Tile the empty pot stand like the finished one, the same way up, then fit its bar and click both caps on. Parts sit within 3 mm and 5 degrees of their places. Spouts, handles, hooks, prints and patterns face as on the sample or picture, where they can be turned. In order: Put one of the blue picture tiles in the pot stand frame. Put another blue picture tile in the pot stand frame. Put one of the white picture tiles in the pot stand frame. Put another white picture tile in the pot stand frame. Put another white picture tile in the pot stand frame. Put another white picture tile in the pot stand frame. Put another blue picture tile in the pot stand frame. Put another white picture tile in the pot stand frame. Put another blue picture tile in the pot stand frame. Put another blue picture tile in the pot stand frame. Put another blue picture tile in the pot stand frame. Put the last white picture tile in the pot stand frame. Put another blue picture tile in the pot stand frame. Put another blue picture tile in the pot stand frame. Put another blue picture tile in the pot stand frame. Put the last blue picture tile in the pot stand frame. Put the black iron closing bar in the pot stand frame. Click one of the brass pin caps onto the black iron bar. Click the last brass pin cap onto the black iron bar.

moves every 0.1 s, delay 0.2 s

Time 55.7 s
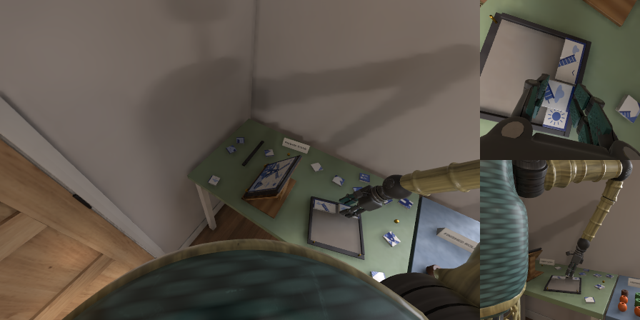C550 R619709352462592511529500596049e672549299

R502504499
R504501499500500499500
R502503500499500495500e485488525
R497506501497500491500e467479552
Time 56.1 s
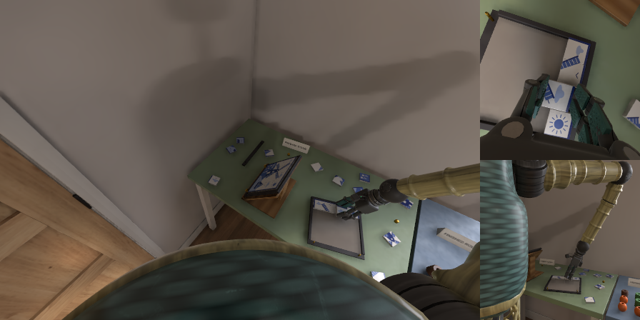C550 R618712351461591512529500596049e672553299

R495506501497500490500e459478559
R495504501498500492510
R496501499499500496507
R499500498
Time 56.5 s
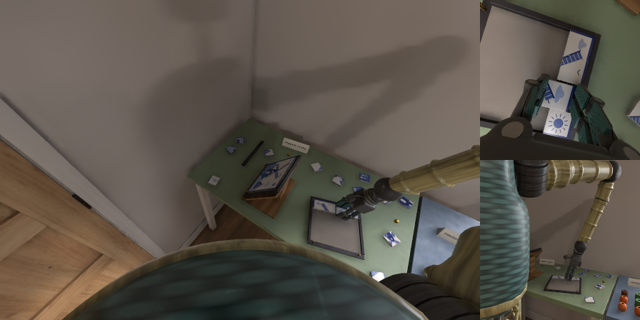C550 R617714351471595509529500596049e661546315

R501501500
hold
R499499501504501498500
R498496498512502496500
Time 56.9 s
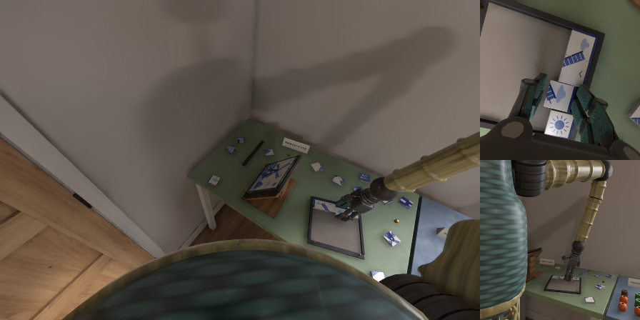C550 R618715351474596508529500596056e656544322

R497496497513502493500
R497498497508502490500e446492550
R497499499504501488500e448498544
R499500500502501490500
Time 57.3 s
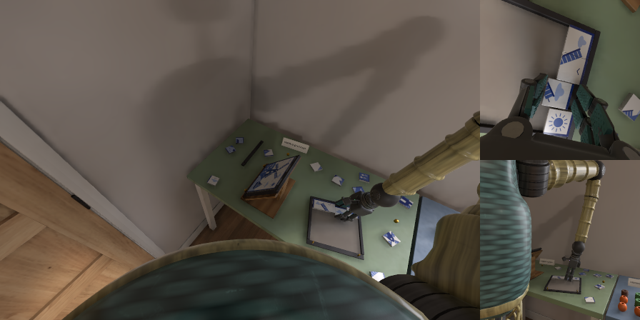C550 R616715350479596521532487594056e641539334

R501500505
R504501509500500499500
R506502510
R504501509
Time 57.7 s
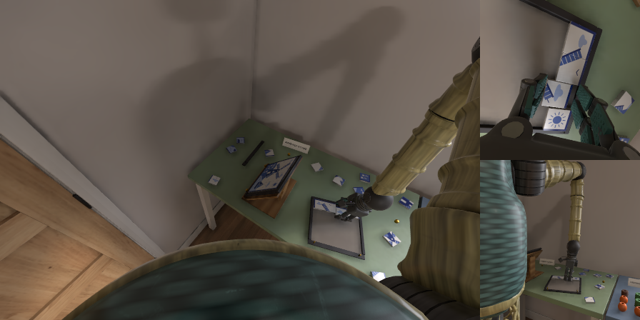C550 R619714351493597525531479593056e628538348

R500499507500500499500
hold
R497498502
R499498502
